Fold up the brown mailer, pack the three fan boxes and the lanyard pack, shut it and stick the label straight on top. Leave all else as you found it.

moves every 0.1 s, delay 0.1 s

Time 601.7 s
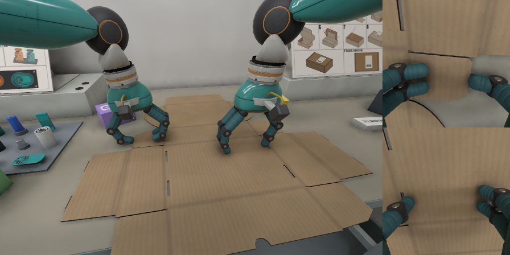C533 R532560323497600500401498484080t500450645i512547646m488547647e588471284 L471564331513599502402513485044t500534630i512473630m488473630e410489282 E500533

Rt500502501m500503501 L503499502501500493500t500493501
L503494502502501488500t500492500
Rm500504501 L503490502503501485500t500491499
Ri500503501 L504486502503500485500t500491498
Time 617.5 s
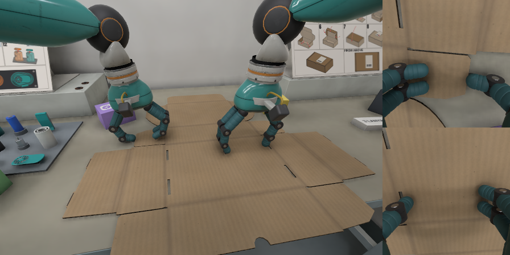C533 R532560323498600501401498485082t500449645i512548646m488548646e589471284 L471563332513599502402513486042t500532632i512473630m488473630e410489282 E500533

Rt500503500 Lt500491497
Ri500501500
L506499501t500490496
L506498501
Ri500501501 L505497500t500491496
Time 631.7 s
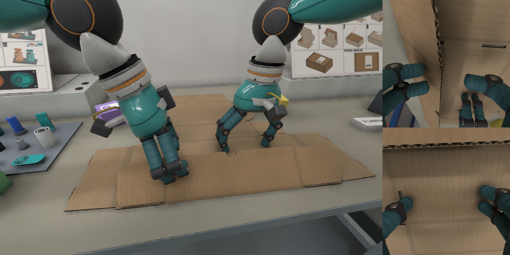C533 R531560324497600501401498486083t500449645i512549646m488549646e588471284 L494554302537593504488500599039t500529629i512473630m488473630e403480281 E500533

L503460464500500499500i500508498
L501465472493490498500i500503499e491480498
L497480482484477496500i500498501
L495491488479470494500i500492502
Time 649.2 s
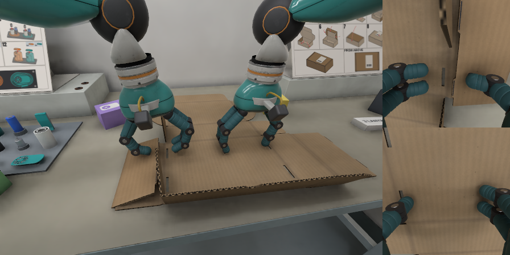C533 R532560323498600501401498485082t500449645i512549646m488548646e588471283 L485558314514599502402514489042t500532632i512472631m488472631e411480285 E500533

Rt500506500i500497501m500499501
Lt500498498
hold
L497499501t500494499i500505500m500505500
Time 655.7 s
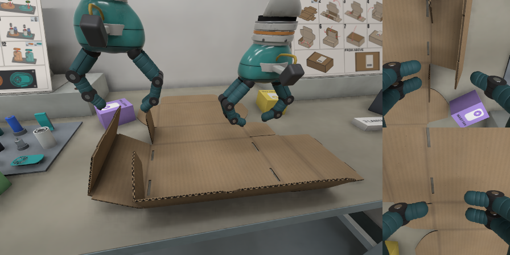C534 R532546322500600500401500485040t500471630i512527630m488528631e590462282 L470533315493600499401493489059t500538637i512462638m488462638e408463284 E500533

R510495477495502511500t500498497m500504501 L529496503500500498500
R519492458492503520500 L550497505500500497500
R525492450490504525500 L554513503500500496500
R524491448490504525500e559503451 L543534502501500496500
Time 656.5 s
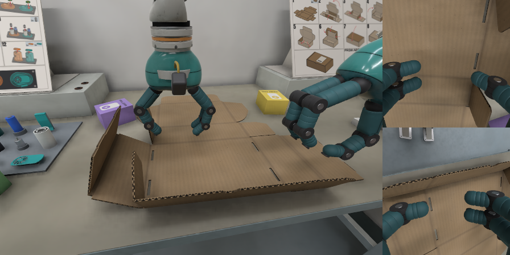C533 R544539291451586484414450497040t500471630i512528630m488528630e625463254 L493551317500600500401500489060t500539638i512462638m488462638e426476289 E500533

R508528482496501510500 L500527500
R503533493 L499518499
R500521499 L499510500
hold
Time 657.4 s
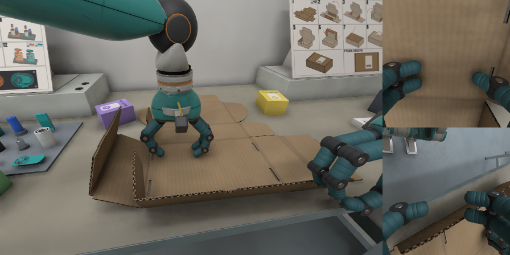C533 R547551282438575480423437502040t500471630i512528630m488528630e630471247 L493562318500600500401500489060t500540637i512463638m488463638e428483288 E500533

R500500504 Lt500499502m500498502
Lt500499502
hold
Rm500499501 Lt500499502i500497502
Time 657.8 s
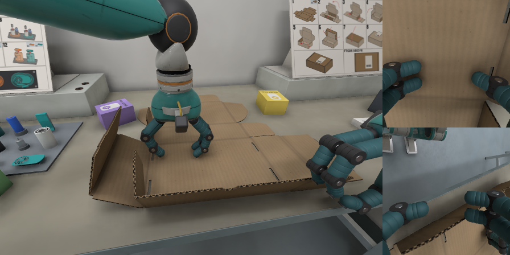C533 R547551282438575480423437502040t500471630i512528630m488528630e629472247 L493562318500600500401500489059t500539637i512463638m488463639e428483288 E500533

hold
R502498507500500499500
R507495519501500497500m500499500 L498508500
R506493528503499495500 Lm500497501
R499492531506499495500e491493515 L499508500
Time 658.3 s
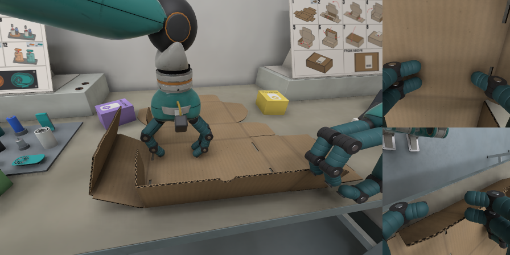C533 R549550287440577481421439501040t500471630i512528630m488528631e629471248 L493562318500600500401500489059t500539638i512462639m488462639e428483288 E500533

R491493529508499493500 Li500497501
R485496524510499491500
R481500519510499488500
R481506514508500485500m500500499
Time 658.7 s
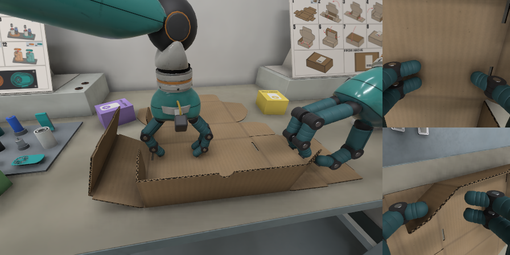C533 R545548298450586490414449493040t500470630i512528630m488527631e624468255 L493562318500600500401500488059t500538638i512462639m488462639e428483288 E500533

R483511511506500484500
R484514508504500483500m500501500 Lt500501501m500498500
R483515507503500482500
R481515506502502484500t500501499
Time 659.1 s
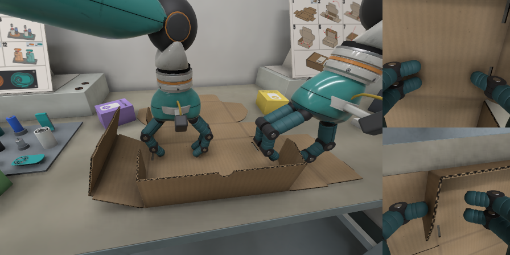C533 R538553303472596497405472490040t500470630i512528630m488528630e615467267 L493562318500600500401500488059t500538638i512462639m488462639e428483288 E500533

R478513502500505488500e465501526 Lm500498500
R475510496497510493500 Lt500501501i500496501
R474508490495514497500
R477509484493516498500t500501500
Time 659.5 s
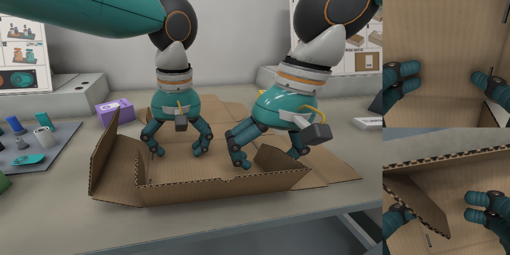C533 R531557303486599498401486497040t500471629i512528630m488528631e601467278 L493562317500600500401500488060t500538638i512462639m488461639e428482289 E500533

R484508484493513499500
R492504491496507500500
Lm500499500
Lt500502501
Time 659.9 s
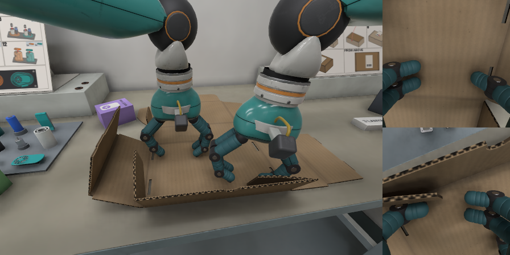C533 R523560297487599492402489516040t500471629i512528630m488528631e595470280 L493562317500600500401500489060t500538637i512462639m488461639e428483289 E500533

Rt500500501
Lm500500501
R501501500
R501502499
hold
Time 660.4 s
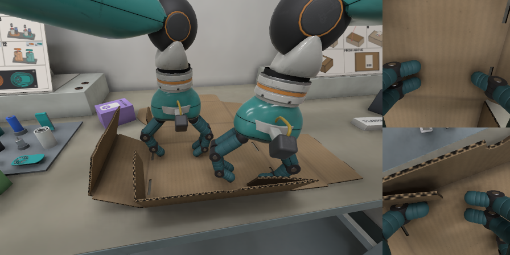C533 R523559297487599492402488516039t500472630i512528630m488528631e595470280 L493562318500600500401500489060t500539637i512462638m488461639e428483289 E500533

Rt500499500
hold
Lm500501500
R501501502
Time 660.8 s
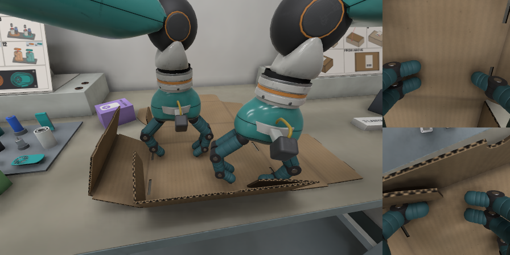C533 R524560297487599492402488516039t500471630i512528630m488528631e595471280 L493562318500600500401500489060t500539637i512462638m488461639e428483289 E500533

R506497509504495501500t500499500 Li500495501
R513493516508489501500
R521488515507485501500
R527484510505485501500
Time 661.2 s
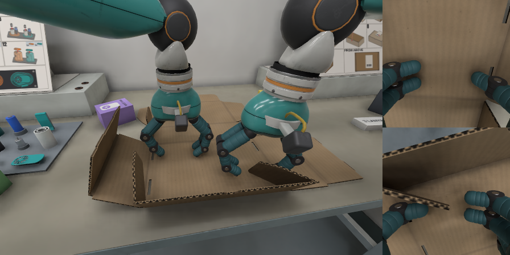C533 R526558300487599496401487508040t500471629i512528630m488528631e598469279 L493562317500600500401500489060t500539637i512462638m488461639e428483289 E500533

R526474500502488501500 Lt500501501
R522465493501493500500e522474482
R520464499e517474484
R519471512
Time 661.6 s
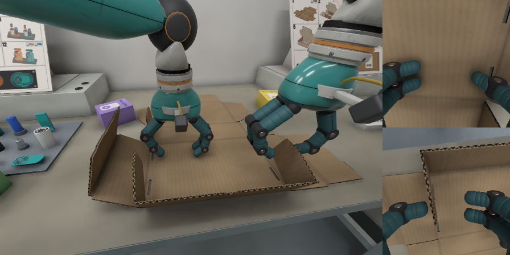C533 R538545300486599499402486489040t500471629i512528630m488528631e608461272 L493562317500600500401500489060t500539637i512462638m488462639e428483288 E500533

R517488528
R514501542
R512509548 Lm500501501
R512510549 Li500495502
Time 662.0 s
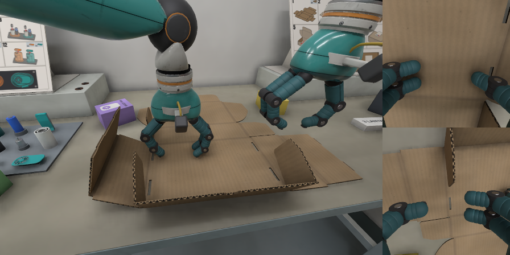C533 R545541313486599499402486489040t500471629i512528630m488528631e609458270 L493562318500600500401500489060t500539637i512462638m488462638e428483288 E500533

R513510548e482512514
R513511548e479512515
R511518544e477517515
R509527537e477523514 Lm500501500
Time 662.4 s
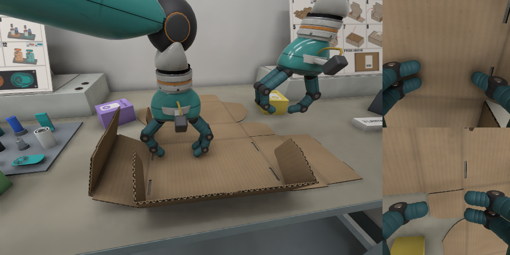C533 R550545331486599498402486489040t500471629i512528630m488528631e602464277 L493562318500600500401500489060t500539637i512462639m488462639e428483288 E500533

R506538524501500500500e481527510 Lt500500501
R503544511e486528505
R501536503e492521502
R500522501e496511500
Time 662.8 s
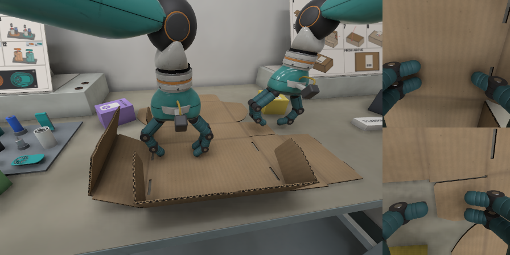C533 R553561342486599498402486489040t500471629i512528630m488528631e593475281 L493562317500600500401500489060t500539637i512462639m488462639e428483288 E500533

R500511500
hold
Rt500500501 Li500496501
hold
Rt500499502
R495502502
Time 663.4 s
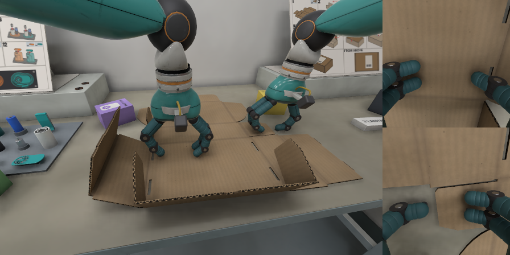C533 R553564342487599499401487489039t500471628i512528630m488528631e592478281 L493562318500600500401500489060t500539637i512462639m488462639e428483289 E500533

R491501504 L499509499
R489501504t500499502 Lm500501500
R490502501 Li500496502
R493502500
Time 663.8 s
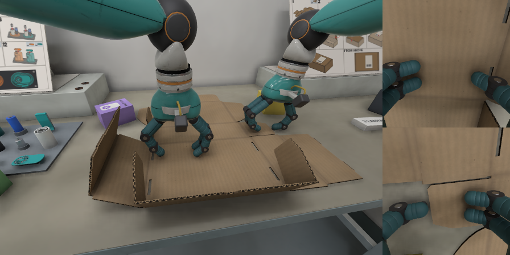C533 R550564343487599499401487489040t500471629i512528630m488528631e590478282 L493562318500600501401500489060t500539637i512462638m488462639e428483289 E500533

hold
R497500500499499502500 Lt500500502
R498498500499499503500t500502501
R499496500499500504500t500503500 Li500497502
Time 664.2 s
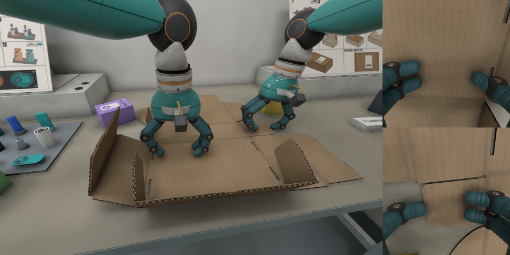C533 R549564343486599499402486489043t500468630i512528630m488528631e589478283 L493562318500600500401500489060t500539637i512462638m488462639e428483289 E500533

R499494500500500504500t500504500 Li500497502
R499493500500500504500t500504499
R499493500499500503500t500504499 Lm500499500
R499496500499500502500t500505498 Lt500500501
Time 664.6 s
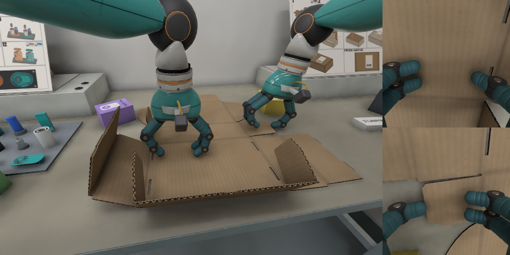C533 R549562343482598499402482489042t500469631i512528630m488528631e592477281 L493562317500600500401500489059t500539638i512462639m488463639e428483288 E500533

R498498501
Rt500504498
Rt500504498
hold
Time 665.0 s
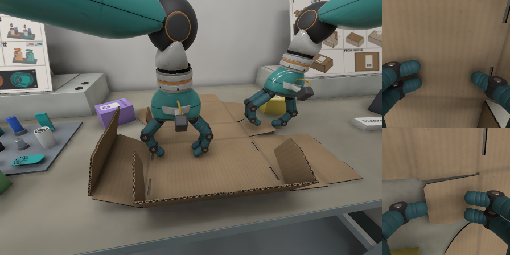C533 R550560343480598498403480489041t500470631i512528630m488528631e592477281 L493562318500600500401500489060t500539637i512462639m488462639e428483288 E500533

R496496500t500504498
R495491500500500499500t500504498
R492488500501500496500
R490487500501500492500t500504498
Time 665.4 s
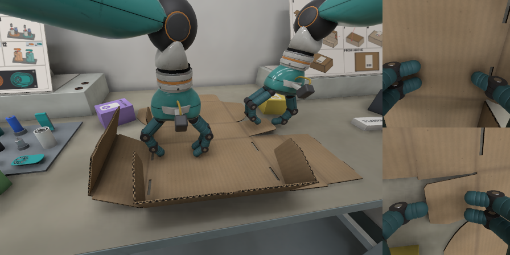C533 R549559342481598498403480489040t500471630i512528630m488528631e592476281 L493562317500600500401500489060t500539637i512462639m488462639e428483288 E500533

R487487499501500487500
R483487498502500484500
R480488498501500486500
R478489498500500492500e478487507
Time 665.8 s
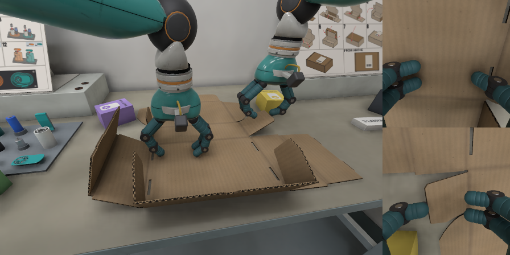C533 R546553342498600500401498489039t500471629i512528630m488528631e587470284 L493562318500600500401500489060t500539637i512462639m488462639e428483288 E500533

R477490498500500501500t500503500
R476491497499500509500 Lt500499500
R474496497498500513500t500502501
R472502497498500513500t500500502
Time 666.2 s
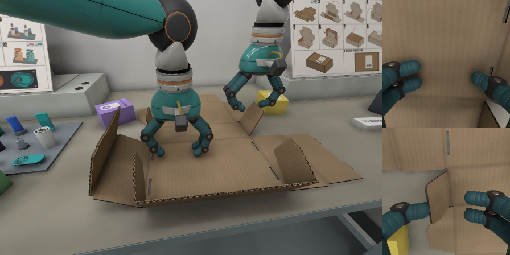C533 R537547341499600501401499489038t500473627i512528630m488528631e582466286 L493562318500600500401500489060t500539637i512462639m488462639e428483289 E500533

R470509497499500509500
R471515497t500497504
R474521498t500495504 Lt500500501
R477522498t500496502e480511503
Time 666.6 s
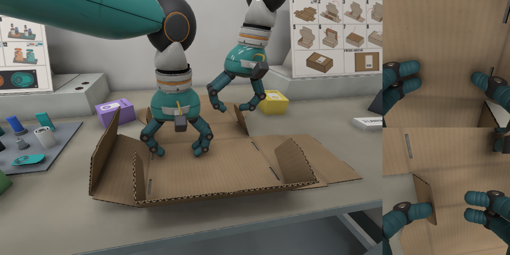C533 R524549340487599499401487489037t500474629i512528630m488528631e579470287 L493562318501600500401501489060t500539637i512461638m488462638e427483289 E500533

R483526498e482513502
R488528499t500498501e485516501
R494521500
R498508501t500499500 Li500498501
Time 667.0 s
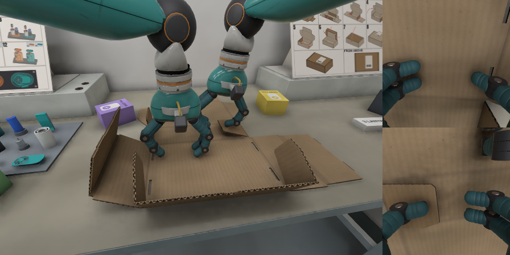C533 R517558339487599499402487489040t500471630i512528630m488528631e571476288 L493562318501600500401501489060t500539637i512462639m488462638e428483288 E500533

hold
hold
R507486502 Lt500499502i500498502
R516470503
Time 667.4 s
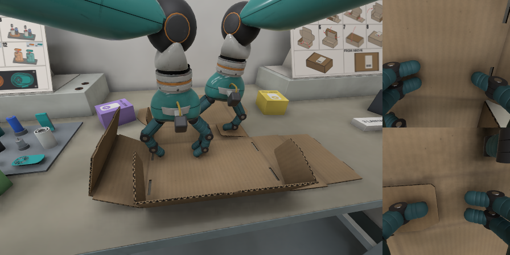C533 R516561339487599499401487489041t500470630i512528630m488528631e571477288 L493562318500600500401500489060t500539637i512462638m488462638e428483288 E500533

R526464505
R533471503t500501499
R535470501e529479493
R535468497e530477490
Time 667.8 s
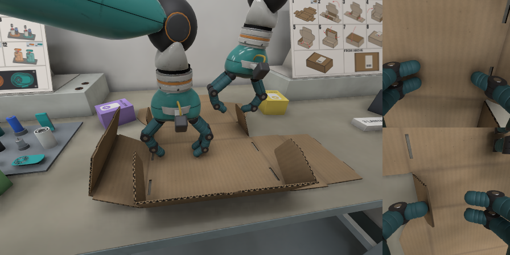C533 R526549340487599500402487489041t500470630i512528630m488528631e581470286 L493562318500600500401500489060t500539637i512461639m488462638e428483288 E500533

R539478491e535483486
R546493484e540490481
R550505480e542496478
R551506480e540497476
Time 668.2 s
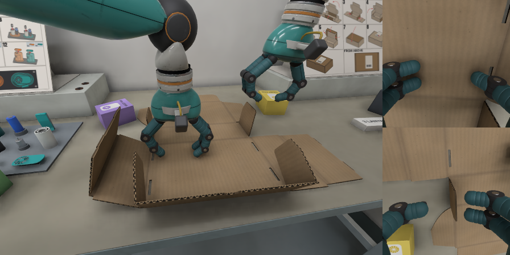C533 R546540334487599500402487489040t500471629i512528630m488528631e596462280 L493562318500600500401500489060t500539638i512461639m488462638e428483288 E500533

R550508480e537498475 Lt500499501
R549510481499500500500e532498474 Li500499501
R544520484
R537531488
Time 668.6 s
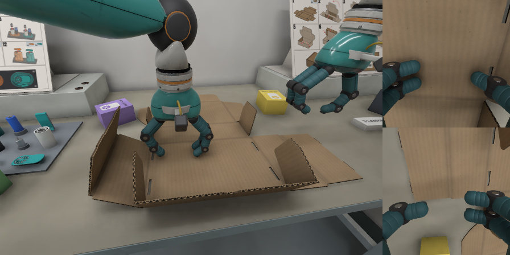C533 R567543325486599499402486489040t500471629i512528630m488528631e612461268 L493562318500600500401500489060t500539638i512461639m488462638e428483289 E500533

R524545494
R513549499
R505538501
R502523501e496509504
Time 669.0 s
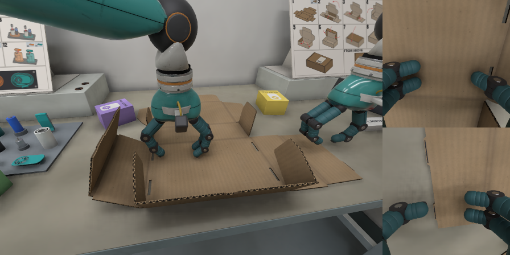C533 R575559323486599498402486489040t500471629i512528630m488528631e616469265 L493562318500600500401500489060t500539638i512462639m488462638e428483288 E500533

R500510502
R499504501
Lt500500501
Rt500499502
hold
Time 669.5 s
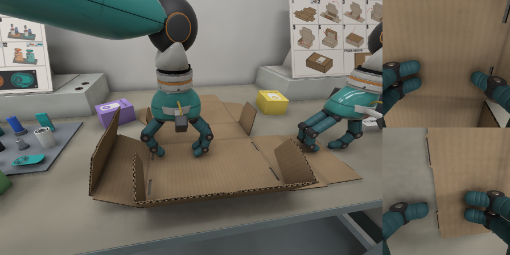C533 R576565323487599499401487489039t500472628i512528630m488528631e615471266 L493562318500600500401500489060t500539637i512462638m488462638e428483288 E500533

R495502500
R490502500
R488502499t500499502
R489502499
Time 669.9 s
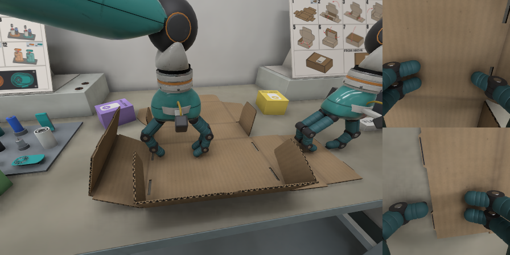C533 R575564323487599499401487489040t500471629i512528630m488528631e615471266 L493562318500600500401500489060t500539637i512462638m488462638e428483288 E500533

hold
R496502500t500500502
R497500500499499502500t500501502
R498498500499499504500t500502502
